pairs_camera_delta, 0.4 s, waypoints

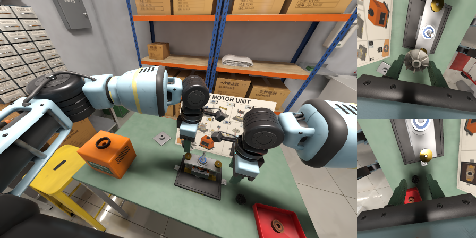R 185 180 400, 0 77 64, 30 -61 73, 46. L 41 88 448, 0 77 64, -29 61 -74, 55. Base. Head 12 40. Camera 1341, 0 -77 -64

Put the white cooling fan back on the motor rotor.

R: position x=+55 y=+96 z=+33 rotation rx=-0.1 ry=+0.0 rz=+0.0 grip=+3 | L: position x=+54 y=+8 z=-40 rotation rx=-0.1 ry=+0.0 rz=-0.1 grip=-10 | base forward=+0 left=+0 turn_left=+0.0
